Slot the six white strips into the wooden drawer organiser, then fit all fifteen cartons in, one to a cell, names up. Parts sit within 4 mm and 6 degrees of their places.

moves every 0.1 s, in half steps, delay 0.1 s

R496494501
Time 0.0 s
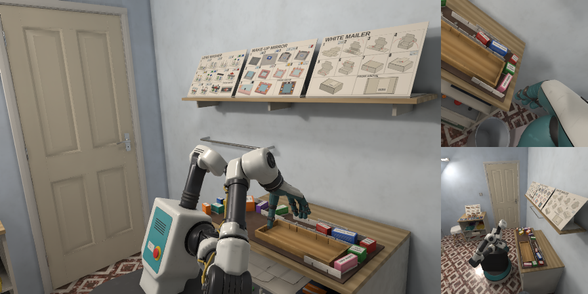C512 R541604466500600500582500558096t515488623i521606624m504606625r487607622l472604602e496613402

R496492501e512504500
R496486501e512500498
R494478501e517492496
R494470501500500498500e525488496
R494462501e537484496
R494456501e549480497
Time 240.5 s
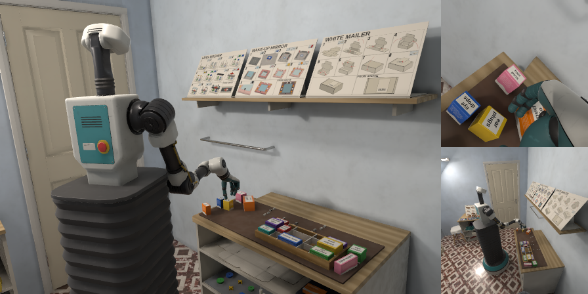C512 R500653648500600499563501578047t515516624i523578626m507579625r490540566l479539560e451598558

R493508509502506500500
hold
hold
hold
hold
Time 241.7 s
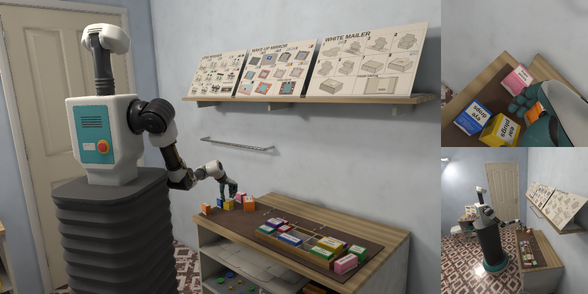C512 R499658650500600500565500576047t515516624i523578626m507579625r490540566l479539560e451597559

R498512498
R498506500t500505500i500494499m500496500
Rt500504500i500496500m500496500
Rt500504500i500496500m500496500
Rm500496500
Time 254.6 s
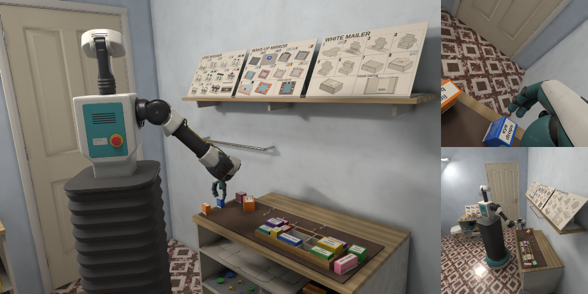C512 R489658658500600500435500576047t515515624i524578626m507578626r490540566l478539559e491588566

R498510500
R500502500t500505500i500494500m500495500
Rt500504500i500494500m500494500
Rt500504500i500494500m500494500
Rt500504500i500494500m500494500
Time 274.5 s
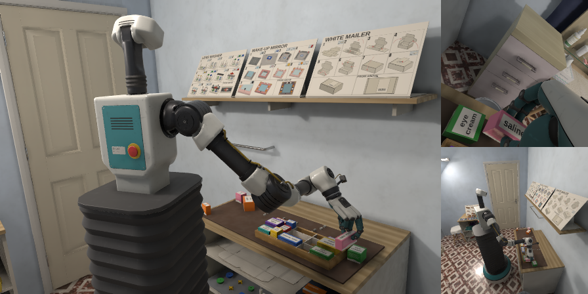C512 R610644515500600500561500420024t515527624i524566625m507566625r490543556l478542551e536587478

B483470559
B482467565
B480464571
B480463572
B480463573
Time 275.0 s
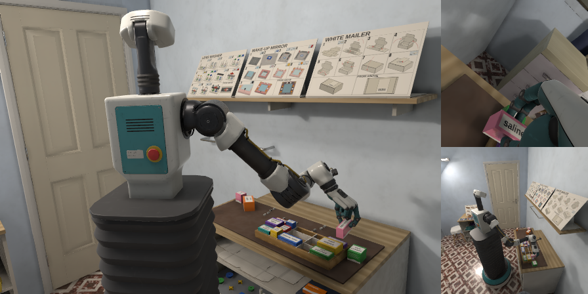C512 R615644540500600500578500437024t515527624i524566625m507566625r490543556l478542551e552587488

B480463572
B481464571
B482467566
B483470559
B485474551
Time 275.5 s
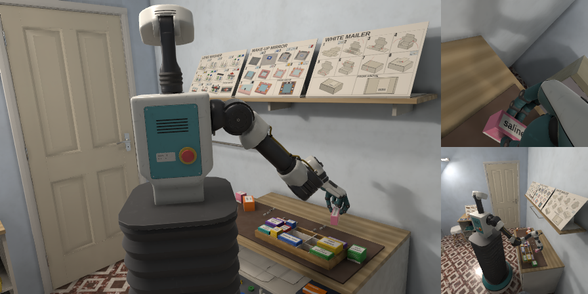C512 R615644568500600500590500457024t515527624i524566625m507566625r490543556l478542551e565587502

B488479543
B491484533
B494489522
B497495510
hold
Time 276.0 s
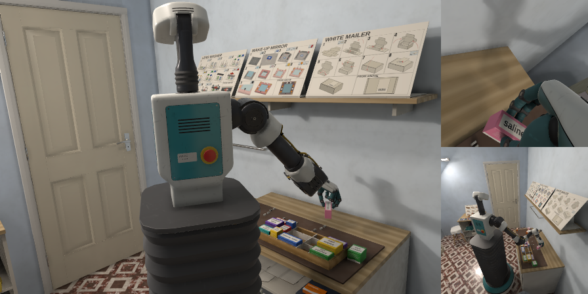C512 R612644580500600500594500467024t515527624i524566625m507566625r490543556l478542551e570587509

hold
Rt502509498
hold
hold
R488498502500490500500
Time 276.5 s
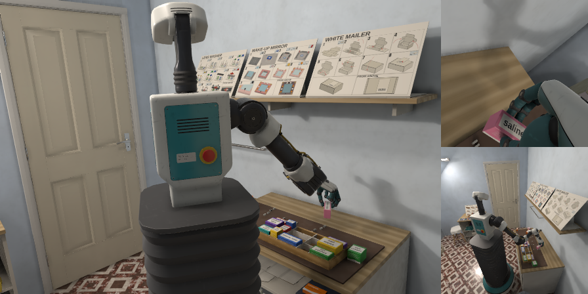C512 R612644580500600500594500467024t516527624i524566625m507566625r490543556l478542551e570587509

R475496506500478500500
R462496510500466498500
R457494514500460498500
R457496514498456498500
R459496514498456498500
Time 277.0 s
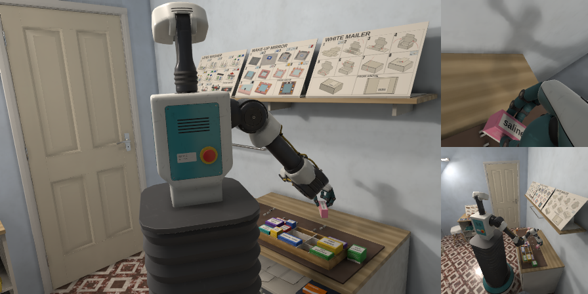C512 R605644583501600500600499492024t516527624i524566625m507566625r490543556l478542551e570589504

R461498514500454500500
R462498512500456500500
R462498512500456500500
R464496511500456498500
R466498509500456498500
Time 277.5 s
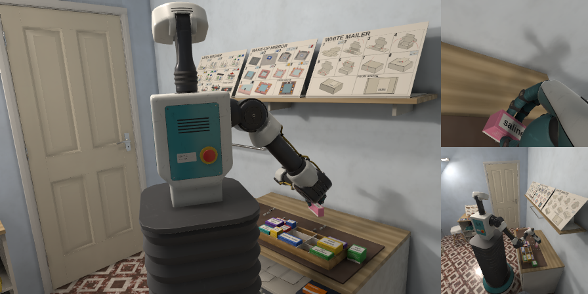C512 R596644586502600500596498528024t516527624i524566625m507566625r490543556l478542551e571590497

R470496510500456498500
R470498510500456500500
R472496510502456500500
R472496508502456500500
R474496508502456498500
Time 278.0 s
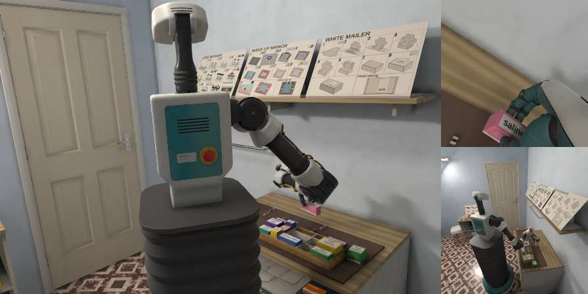C512 R590644588503600502580497560024t516527624i524566625m507566625r490543556l478542551e575587492

R477498507500456498500
R479498507500456498500
R479498505500456500500
R479498503500456500500
R481496503502456500500t500509498i499495499
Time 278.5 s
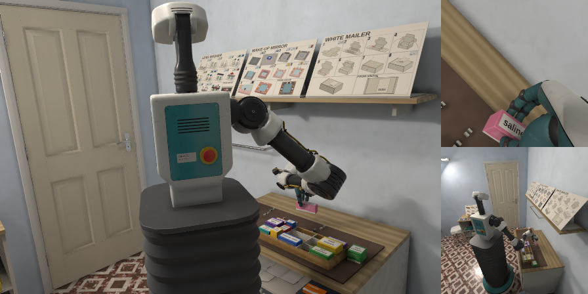C512 R585644590503600503550496586024t516527624i524566625m507566625r490543556l478542551e580582488

R483496504502456500500
R484496502502456500500
R484498502500456498500
R486498500500456498500
R488498498500456500500
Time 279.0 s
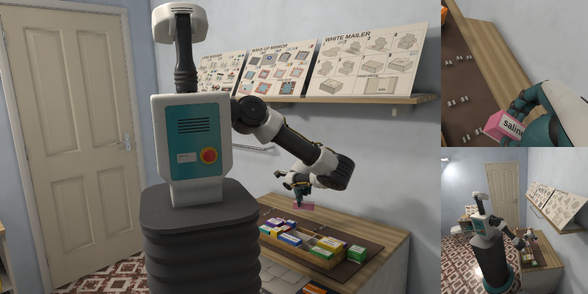C512 R582644590503600505520495598024t515527624i524566625m507566625r490543556l478542551e586574487

R490496497502456500500
R490496497502456500500
R490496497502456500500
R490496497500456500500
R491498495500456500500
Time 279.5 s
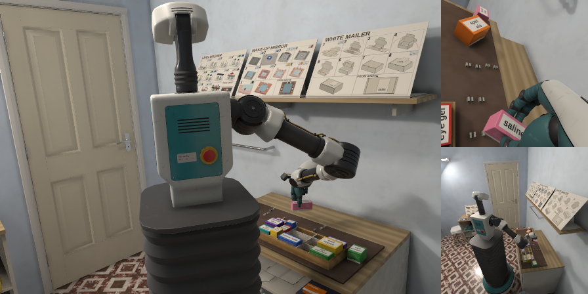C512 R580644590501600507484494599024t515527624i524566625m507566625r490543556l478542551e591565489

R493498493500456500500
R495496491502456500500
R496496489502454500500
R496496487500454500500
R494496489500456500500
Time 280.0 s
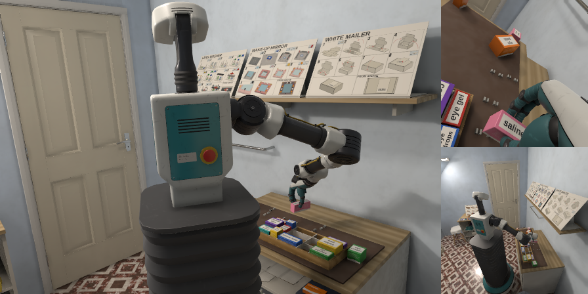C512 R579645588498600507450493586024t515527624i524566625m507566625r490543556l478542551e595556496

R494494487500456500500
R494496485502456500500
R496494485502454502500
R496496483500454502500
R498496484500454502500
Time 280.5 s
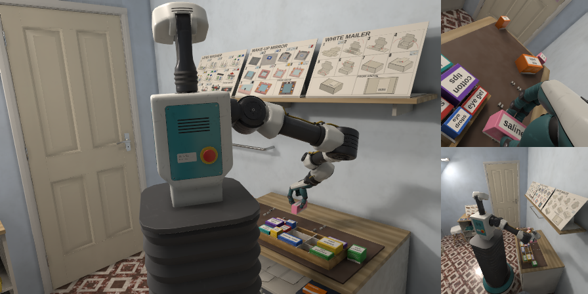C512 R579644585495600507423491563024t515527624i524566625m507566625r490543556l478542551e593557500

R501496480500456500500
R501496478500456500500
R503496478500456500500
R503498478500456500500
R504498476500456500500
